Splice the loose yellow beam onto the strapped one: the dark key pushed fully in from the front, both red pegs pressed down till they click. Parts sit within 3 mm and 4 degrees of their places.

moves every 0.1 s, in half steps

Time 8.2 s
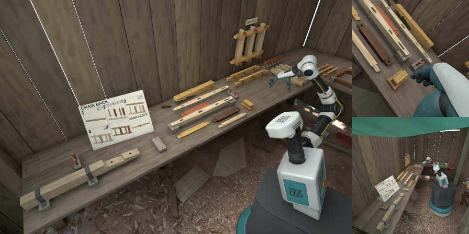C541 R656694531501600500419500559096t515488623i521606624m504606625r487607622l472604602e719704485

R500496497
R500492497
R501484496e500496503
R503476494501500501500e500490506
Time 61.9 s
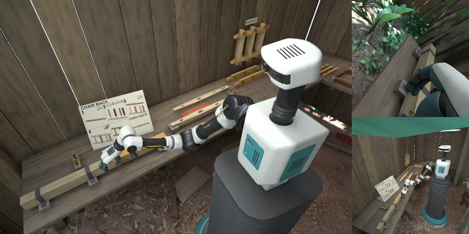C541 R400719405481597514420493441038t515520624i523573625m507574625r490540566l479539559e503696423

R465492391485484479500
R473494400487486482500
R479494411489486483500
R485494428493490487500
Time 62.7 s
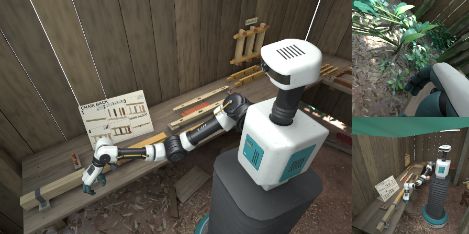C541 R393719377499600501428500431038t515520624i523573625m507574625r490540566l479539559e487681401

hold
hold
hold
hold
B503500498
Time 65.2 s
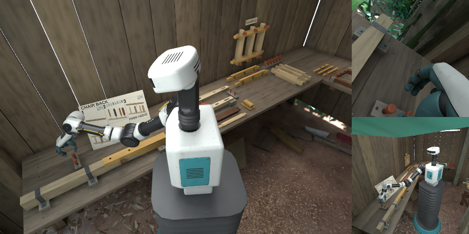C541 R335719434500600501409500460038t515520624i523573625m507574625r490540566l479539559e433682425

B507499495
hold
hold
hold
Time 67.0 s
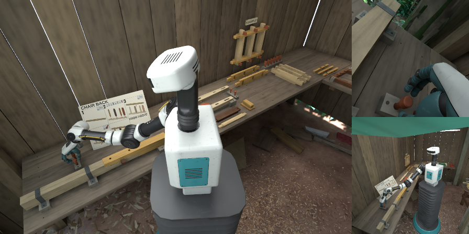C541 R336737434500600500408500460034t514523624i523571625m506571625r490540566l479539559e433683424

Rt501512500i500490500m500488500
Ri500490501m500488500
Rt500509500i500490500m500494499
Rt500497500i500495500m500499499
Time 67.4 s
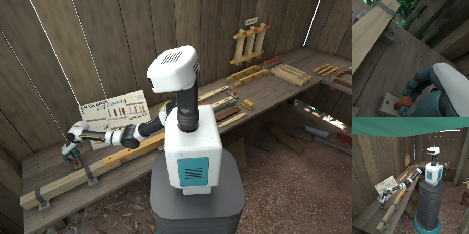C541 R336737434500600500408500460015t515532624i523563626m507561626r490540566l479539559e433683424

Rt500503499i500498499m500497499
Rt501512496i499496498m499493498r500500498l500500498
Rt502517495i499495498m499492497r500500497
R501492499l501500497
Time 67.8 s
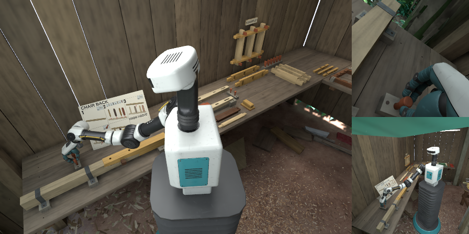C541 R336737434500600500408500460013t516533624i523561625m506560625r490540564l479539558e433683424

R503478497i499494498m500492497r500500497
R503458497i499493498r500500497l501500498
R504446499t501515495l500500498
R504440499m500491496r500500497l500500498
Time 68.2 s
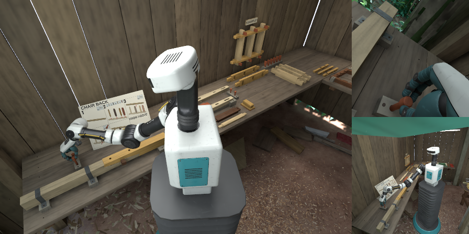C541 R336730434500600500408500460012t516533624i524560625m506560625r490540561l479540555e433684424

R503426497t500516495l500500498
R506410500500498500500r500501497l500501498
R524406504500490500500i499493498l500501498
R549416510500478500500t501518493i499492497m499490495
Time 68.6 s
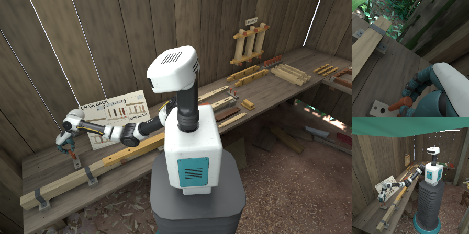C541 R336716434500600500409500459012t516533624i524560625m507560625r490540558l479540553e433683427

R572446516500468500500t501520493i498491497m499489495r500501498l500501499
R583476519499462499500l500501499
R586494519499460499500r499501499
R586496519499460499500r499502499
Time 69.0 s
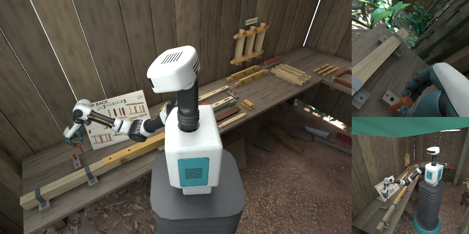C541 R350707438500600501420500440012t516533624i523560625m506559625r490541556l478541551e441687438

R586498516499458499500
R586498516499458499500
R586498513499460499500
R583496510499460499500
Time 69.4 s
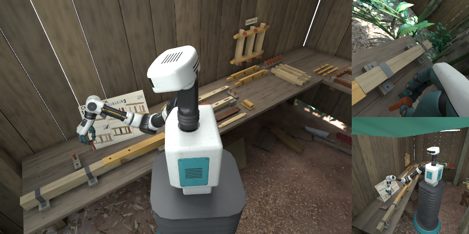C541 R369707442500600501443500418012t516533624i523560625m506560625r490543556l478542551e453688452

R582496509499460499500
R579496509500460500500
R581496507499460499500
R581496505499458499500
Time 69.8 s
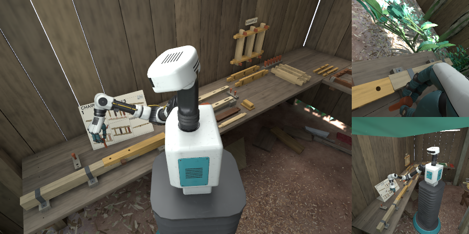C541 R386706445500600501468501405012t516533624i523560625m506560625r490543556l478542551e464684465

R578496502499460499500
R576496500497460500500
R574494497497462500500
R569494499499464499500
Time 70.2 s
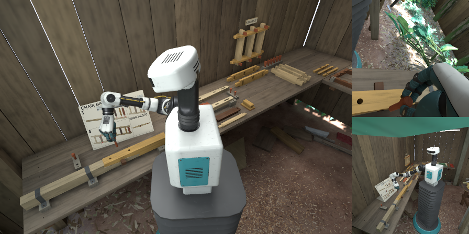C541 R399706445500600500493500400012t516533624i523560625m506560625r490543556l478542551e475677476

R564496499499466499500
R558498499500470500500
R551508500500476500500
R541522502500480500500
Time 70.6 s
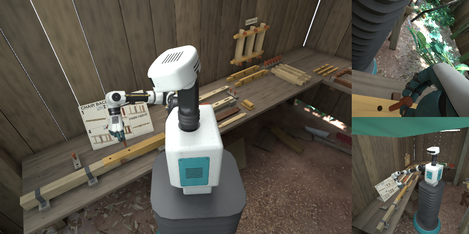C541 R413706446499600500517500401012t516533624i523560625m506560625r490543556l478542551e482667483

R524532501499488499500
R510534499
R501522499
hold
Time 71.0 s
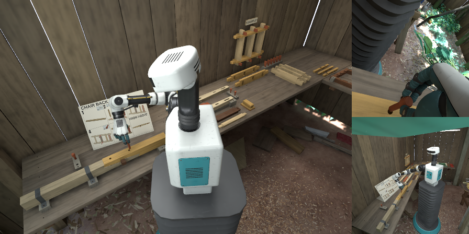C541 R416713446500600500522500403012t516533624i523560625m506560625r490543556l478542551e485669483

R500498497
hold
Rt500519493m500489495
hold
hold
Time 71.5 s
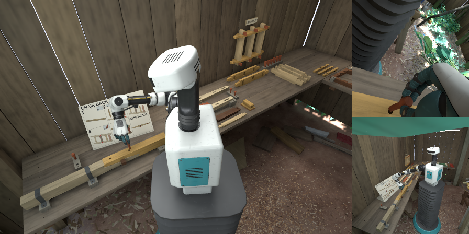C541 R416713446500600500522500403012t516533624i523560625m507560625r490543556l478542551e485669483

R497498497
hold
hold
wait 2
R497500500499498501500
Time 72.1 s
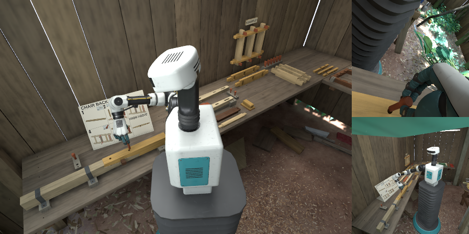C541 R416713446500600500522500403012t516533624i523560625m507560625r490543556l478542551e484670482

R494504500497498503500
R496506499497498503500
R499508499
R499508499
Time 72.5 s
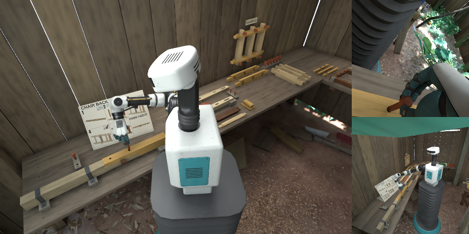C541 R415715446499600498524498403012t516533624i523560625m507560625r490543556l478542551e484671481

R499508499
R500508497m499488494
R500508497
R500508497
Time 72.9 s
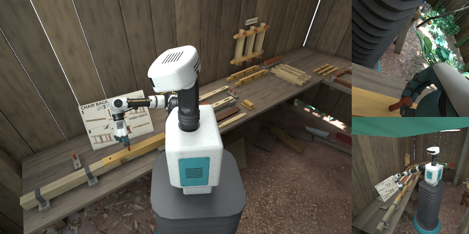C541 R415717446499600498524498403012t516533624i523560625m507560625r490543556l478542551e484673480

R500508497
R501508499
R501508499
R500508497
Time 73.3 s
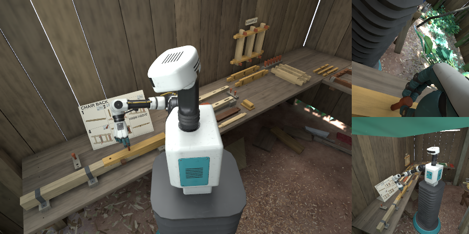C541 R415719446499600498524498403012t516533624i523560625m507560625r490543556l478542551e484675479

R500508497
R500508497
R500508497
hold
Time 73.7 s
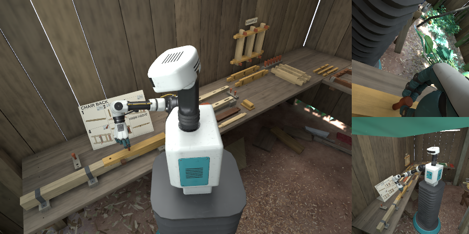C541 R415721446499600498524498403012t516533624i523560625m507559625r490543556l478542551e484677478

hold
R500500500
hold
hold
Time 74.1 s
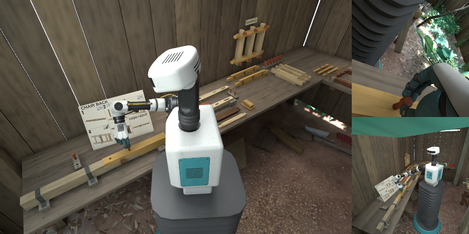C541 R415721446499600498524498403012t516533624i523560625m507559625r490543556l478542551e484677478

Rt500510497i499496499m499494497
R500498497t500501500i500500501m500499500
Rt500498500i500502500m500502500
R500494497t500496500i500504500m501504500
R501478499t500493500i500508499m500509500r500499502l500499502
R499464501t500493500m500509500r501497503l500499504
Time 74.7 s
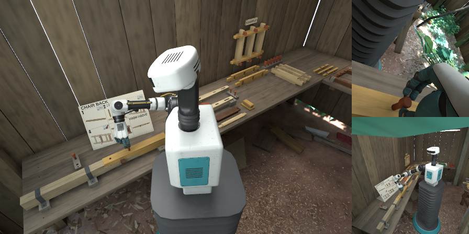C541 R415719447499600498524498403024t516527624i523566625m507566625r490542557l478541552e484676479

R486468517501500499500t500496500m499505500r500498506l500499503
R476486532504500496500i500501500r500499504l501499505
R480500525
R490510510r500500502l501499504
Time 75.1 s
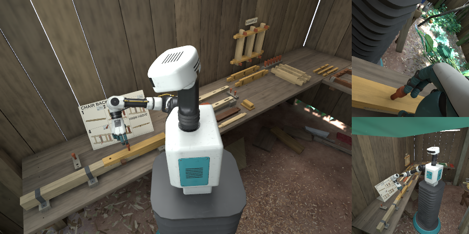C541 R412717451500600499523499403030t515525624i524569625m506569625r490541562l478540557e480676477

R499518499r500500502
R503524497r500500502
R501530499r500500502l500500501
R500532497501500501500i501502501r500500502
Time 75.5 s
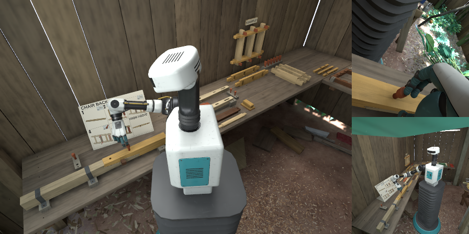C541 R411720451501600499524499403028t515525624i523565624m506569625r490540564l479539559e480679475

R500540500i501505502r500500502
R500550503i501507503
R499548501i501507503
R500540500i501507503
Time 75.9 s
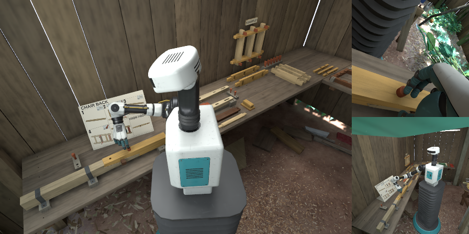C541 R411727451500600499524499403028t515525624i524566624m506569625r490540566l478539560e480683472

R503528500
R501528501i501508503
hold
Ri501511503
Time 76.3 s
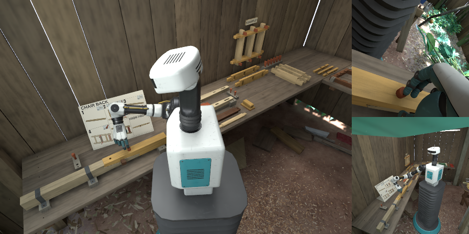C541 R411727451501600498524498403028t515525624i523565624m506569625r490540566l478539560e479684472

Ri501511503
R500516503t500498500i501515503m500502500
R501494501i501516503
R497474500504504501500i502516502
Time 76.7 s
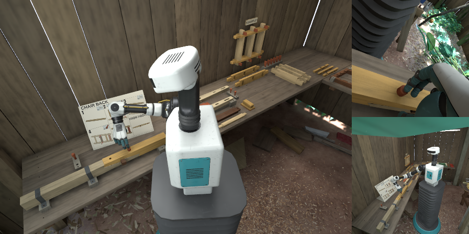C541 R411726452501600499523499403036t515523624i524577627m506571625r490540566l478539560e479683472

R490456496503506503500
R470454493503512506500i500495499
R443472491501522510500i499490498
R422494490500530511500
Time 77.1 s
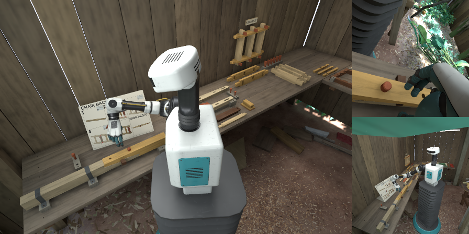C541 R403719451496600500512501401035t515523624i524574626m506571625r490540566l478539560e477681473

R410506491500534511500i499495499
R404510491500534511500
R404510491501536513500
R404510491504536513500
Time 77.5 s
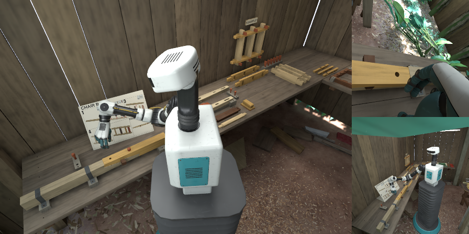C541 R386721449490599501490500400034t515522624i524571625m506571625r490540566l478539560e466688462

R407510491504536513500
R405510490504536513500
R407510491506536511500
R405510490507536513500
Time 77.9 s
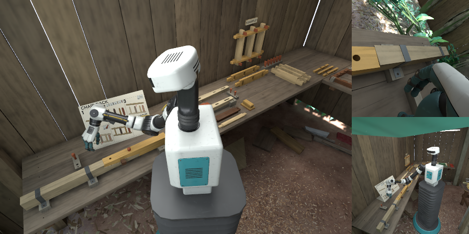C541 R363725448483598508463501407034t515522624i523571625m506571625r490540566l478539560e454691450

R405510490507536513500
R405510490508536511500
R407508491508536511500
R411508490510536510500
